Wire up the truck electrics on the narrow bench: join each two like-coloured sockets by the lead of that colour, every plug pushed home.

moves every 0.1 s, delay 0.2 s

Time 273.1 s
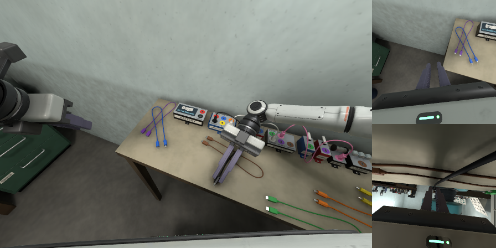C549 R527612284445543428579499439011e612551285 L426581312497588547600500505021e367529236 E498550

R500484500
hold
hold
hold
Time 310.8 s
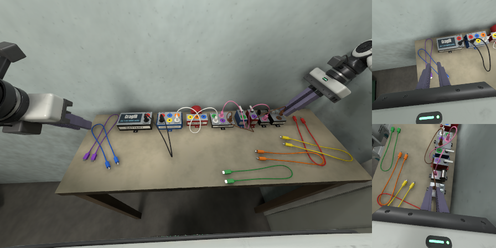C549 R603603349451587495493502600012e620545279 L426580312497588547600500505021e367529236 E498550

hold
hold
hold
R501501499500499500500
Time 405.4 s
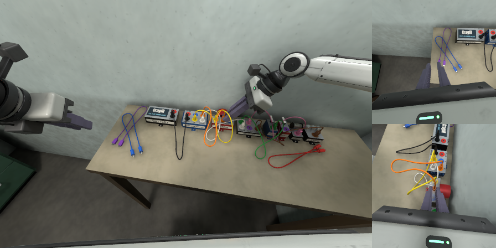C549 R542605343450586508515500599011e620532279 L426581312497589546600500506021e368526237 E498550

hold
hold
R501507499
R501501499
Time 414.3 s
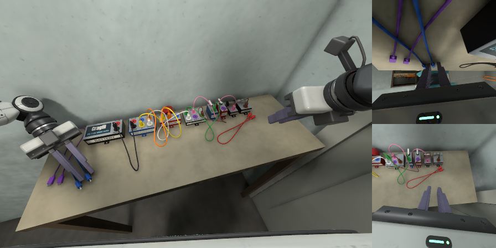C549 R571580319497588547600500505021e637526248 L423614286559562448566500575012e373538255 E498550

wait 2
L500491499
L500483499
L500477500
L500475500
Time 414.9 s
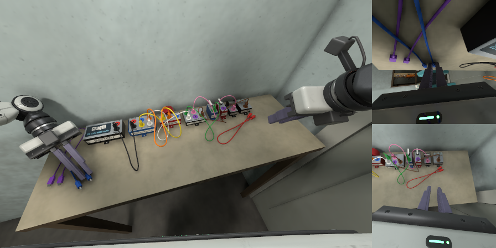C549 R571580319497588547600500505021e637526248 L423612286559562448566500575011e373538254 E498550

L500484500
L500494500
hold
hold
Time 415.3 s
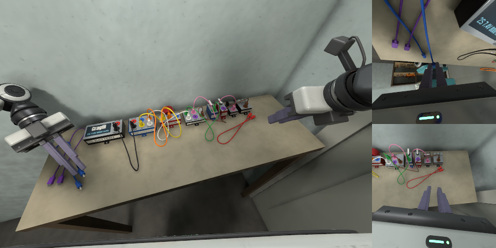C549 R571580319497588547600500505021e637526249 L423603286559562448566500575011e371536251 E498550

hold
Le499505499
Re500500500 Le498511496
Le499512495
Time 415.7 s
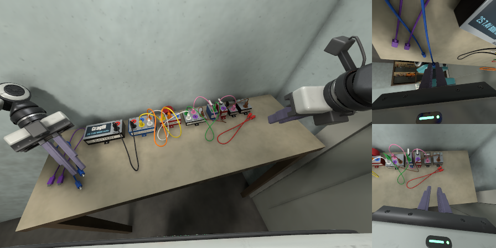C549 R571580319497588547600500505021e637526248 L423603286559562448566500575011e371536252 E498550

Le499513495
hold
Le500512498
hold
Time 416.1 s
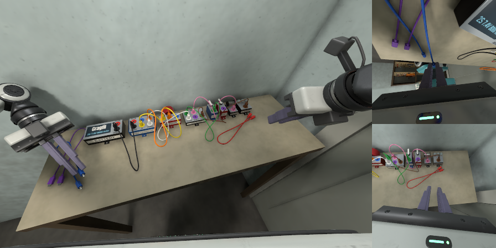C549 R571580319497588547600500505021e637526248 L423603286559562448566500575011e371541250 E498550

Le500511497
L504494501501499501500
L510486501503499503500
L519473503506500506500
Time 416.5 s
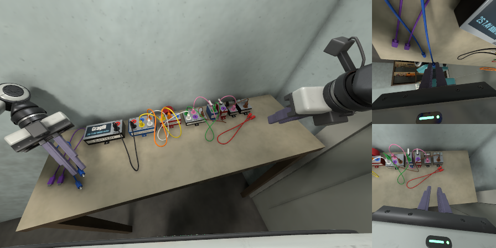C549 R571580319497588547600500505021e637526248 L423603286559562448566500575011e371545249 E498550

L526463504508500509500
L530456504509499511500
L532454505510499511500
L536456506510499511500
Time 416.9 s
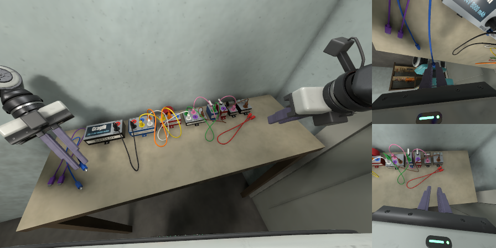C549 R571580319497588547600500505021e637526248 L430593287553571454566500576011e370542247 E498550

L539459507509499511500
L543463508509499511500
L547468510510498511500
L549471511510498511500
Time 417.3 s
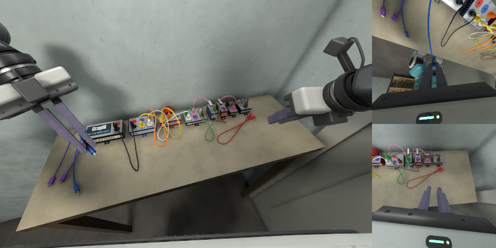C549 R571580319498588547600500505021e637526249 L446573290539586467564501576011e374535256 E498550

L550472510510499511500e543465540
L551475511510499511500e551461536
L553479513510499511500e557462531
L554487516510499511500
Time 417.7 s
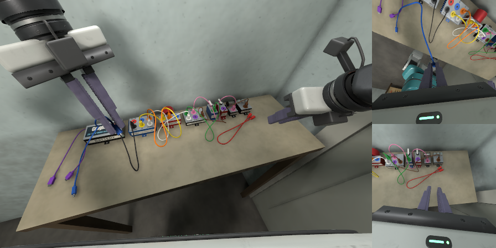C549 R571580319498588547600500505021e637526249 L467560294522596481563501578011e390521275 E498550

L555495517510499512500
L553503520511499512500
L549511523511499512500
L528527524511499512500
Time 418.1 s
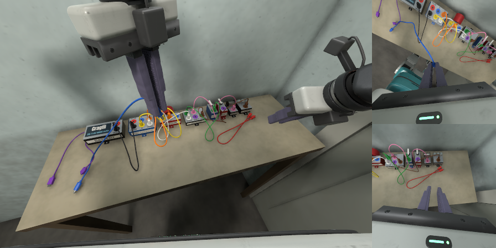C549 R571580319498588547600500505021e637526249 L490553301504600495562501579011e418506287 E498550

L501545524511499512500
L482554523510499512500e506512506
L476554521510500512500
L480548527510500513500
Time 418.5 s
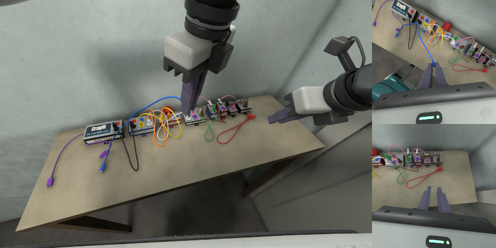C549 R571580319497588547600500505021e637526249 L502565311484598511560501580011e439505291 E498550

L485541537510499514500
L495526548510499514500
L505508556511499513500
L510501557509500510500e546514497
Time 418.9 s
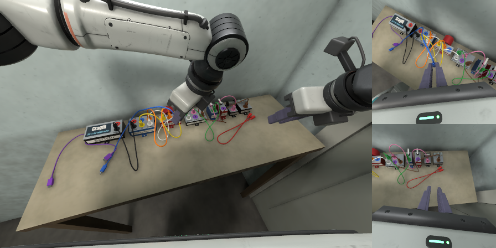C549 R571580319497588547600500505021e637526249 L494586324464590525559501581011e445512294 E498550

L511505552506500507500e540521496
L508514538504500504500e529527498
L504525520e513529501
L502526508e502527503
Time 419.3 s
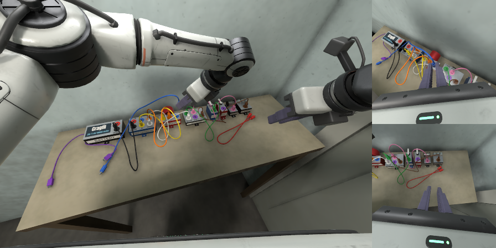C549 R571580319498588547600500505021e637526249 L497590348450580534557501582011e464520294 E498550

L501521502e498518502
L500513500e497510501
L499507499
L497504496
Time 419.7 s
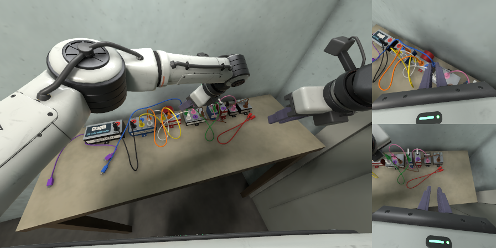C549 R571580319497588547600500505021e637526248 L498600353449578536557500582011e468531294 E498550

L493502494
L491500492
L491500491
L492499492
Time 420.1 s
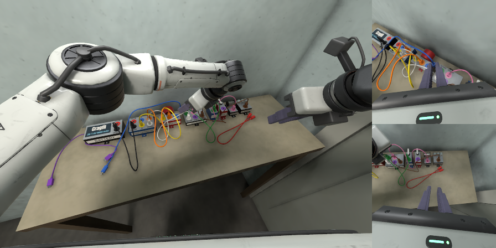C549 R571580319497588547600500505021e637526248 L496602352449578536558500582011e465532295 E498550

L493499493
L496500496
hold
L500500500
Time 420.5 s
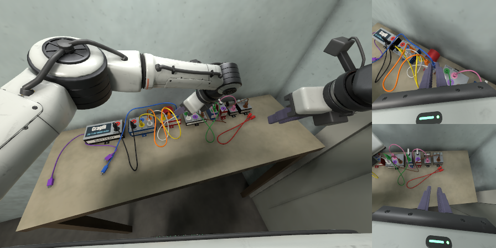C549 R571580319497588547600500505021e637526248 L493601348449578536558500582011e460530296 E498550

hold
hold
L499500500499500499500
L499501500497500498500
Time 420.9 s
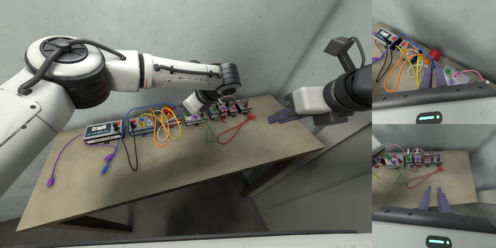C549 R571580319497588547600500505021e637526248 L492602348449578535557500582011e460530296 E498550

L499502500497500498500
L500504500
L500506499
L500509499
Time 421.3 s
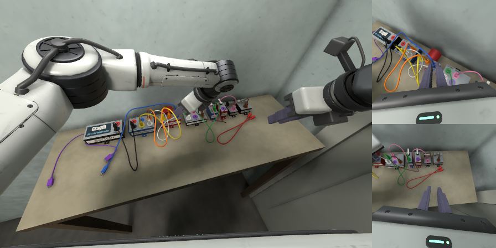C549 R571580319497588547600500505021e637526248 L492602348451581533557502582011e458530297 E498550

L500513499
L500516499
L500517499
hold
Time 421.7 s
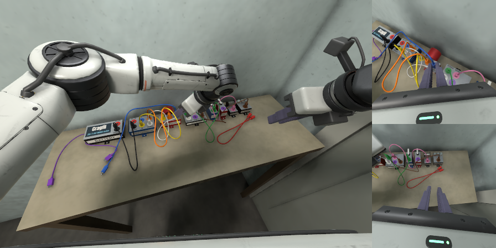C549 R571580319497588547600500505021e637526249 L492604348450580534557501582011e459532297 E498550

L500508499
L500501499
L500499499
Le497495500
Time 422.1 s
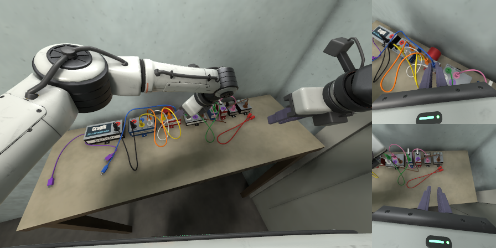C549 R571580319497588547600500505021e637526249 L492605348450579534557501582011e460532297 E498550

hold
L500499499500500500500
hold
L500499499500500500510
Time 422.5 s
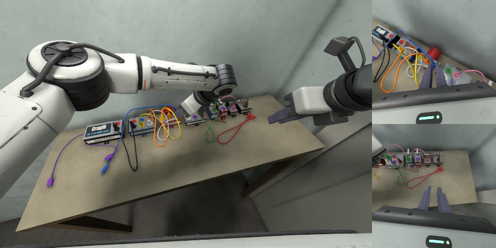C549 R571580319497588547600500505021e637526248 L492605348451581533558501582011e458532297 E498550

L500499499500500500506
hold
hold
hold
L503495498
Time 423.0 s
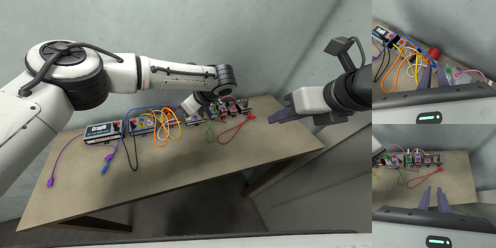C549 R571580319497588547600500505021e637526248 L492604348451581533558501582017e458531297 E498550

L507487495
L511475492498503497500
L514465489495508493500e487477500
L504469480490512490500e466476501
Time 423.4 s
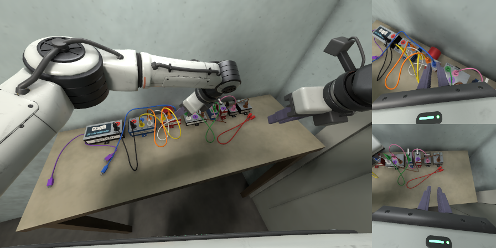C549 R571580319497588547600500505021e637526248 L494600346452581533558501581017e459530297 E498550

L491479469487516487500e443481501
L480490462485518486500
L474500459484518487504
L470506459482518488500
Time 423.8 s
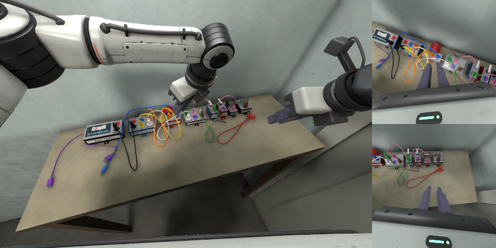C549 R571580319497588547600501505021e637526248 L494588336473592528574501567017e444521297 E498550

L466507462481518489500
L461506468480518491500
L457506474479519492500
L454506479479519493500
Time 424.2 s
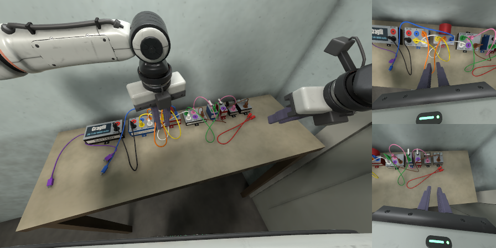C549 R571580319497588547600501505021e637526248 L481590319496600508590500544019e415525292 E498550

L452505483479518495500e470512482
L452506484479518497500
L453509484479518498500e490507493
L455513482479519500500e495500496
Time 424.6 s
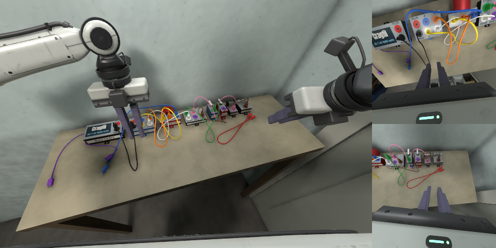C549 R571580319497588547600500505021e637526248 L461592310504597477599500517021e397532283 E498550

L457515480479519501500e502493501
L462519479480518503500e509491506
L468523481481517504500e515493510
L478523486486514503500e516496511
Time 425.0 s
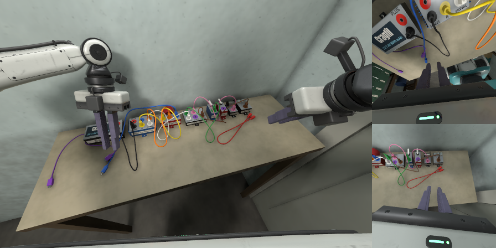C549 R571580319497588547600500505021e637526249 L441598301494585448599500489021e394532281 E498550

L489521492492509502500e512504509
L496514496496504502500e507506505
L499506498499501501500e503502502
L500501500
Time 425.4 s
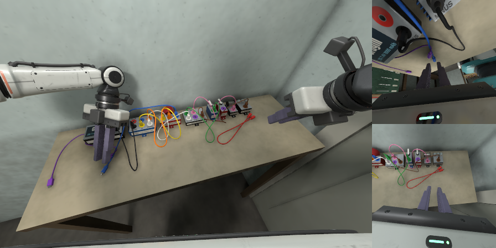C549 R571581319497588547600500505021e637527249 L433608296481573434596499472021e400532285 E498550

hold
hold
L500505498501498500500
L501510494501495500500
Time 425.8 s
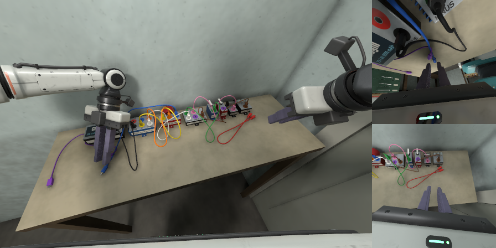C549 R571580319497588547600500505021e637526248 L433608295481573434596500472021e401532286 E498550

L500512493500495500500
L500512496
L500509498
L500506499
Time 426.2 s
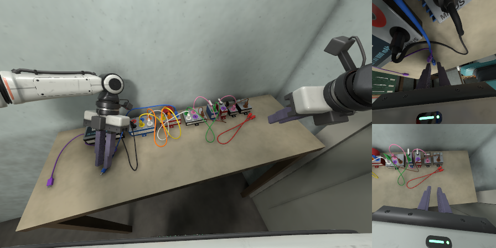C549 R571580319497588547600500505021e637526249 L433612293484573434597500477021e399534285 E498550

hold
L500501500
L500500500500500500479
hold
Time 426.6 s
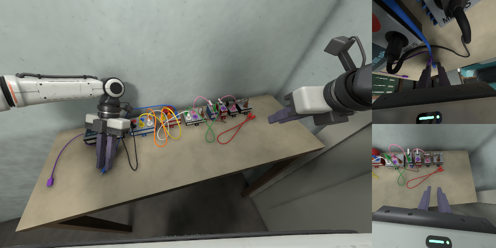C549 R571580319497588547600500505021e637526248 L433614293484573434597500477021e399535285 E498550

hold
hold
hold
hold
hold
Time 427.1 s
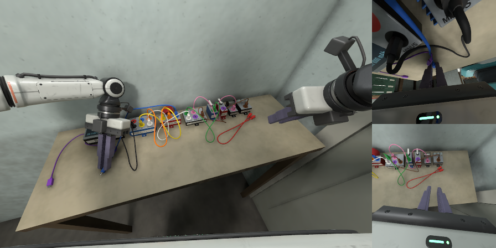C549 R571580319497588547600500505021e637526248 L433614293484573434597500477011e399535285 E498550

hold
L497499499
L494498498
L489498497
L485499496
L482500495
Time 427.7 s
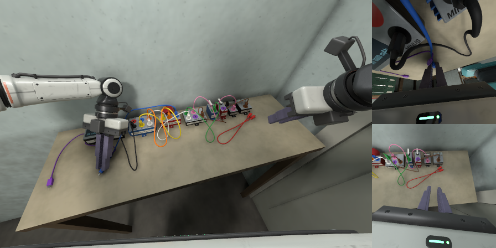C549 R571580319497588547600500505021e637526248 L431614292484573434597500477011e398535284 E498550

L482500494
L483500495
L486500496
L492500498
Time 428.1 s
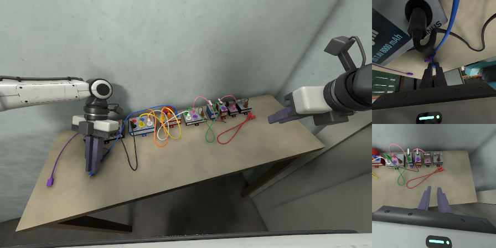C549 R571580319497588547600500505021e637526248 L424614290484573434597500477011e393535280 E498550

hold
hold
hold
L500491500e499491498
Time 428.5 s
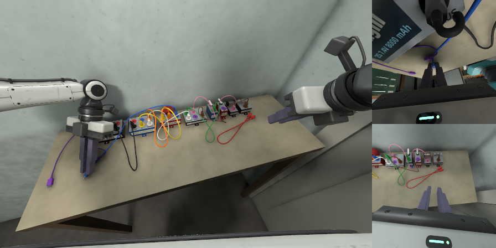C549 R571580319497588547600500505021e637526248 L421614289484573434597500477011e390535278 E498550

L500482500
L500476500
L500476499
L500484500
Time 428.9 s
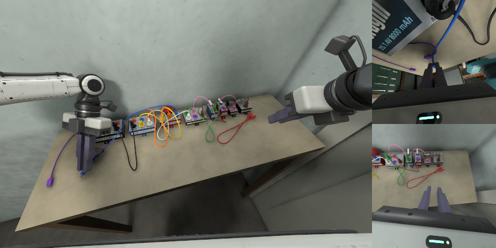C549 R571580319497588547600500505021e637526248 L421608289484573434597500477011e390531278 E498550

hold
hold
hold
L506496503507503498500
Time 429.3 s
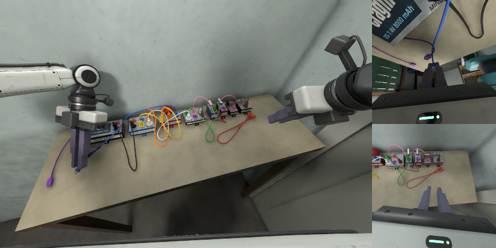C549 R571580319497588547600500505021e637526248 L421603289484573434597500477011e389529276 E498550

L513491507514507496500
L518488511519510494500
L520487512521512492500
L521486513522512490500
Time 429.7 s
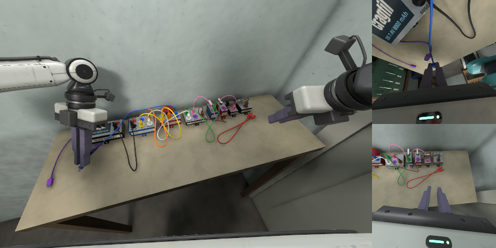C549 R571580319497588547600500505021e637526249 L424600291483582446595500470011e388526274 E498550

L522486513522512489500e487489481
L522487513521512489500
L522488514520512488500
L521489515519512487500
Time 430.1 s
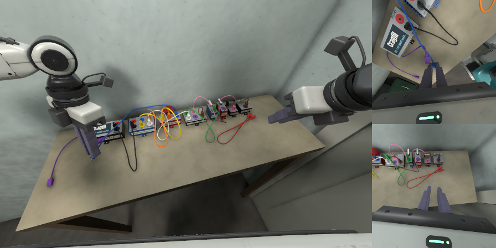C549 R571580319497588547600500505021e637526248 L434595297489597480588500452011e382522267 E498550

L520490517519512485500
L516492521518513484500
L511493524517513484500
L506495527517512483500
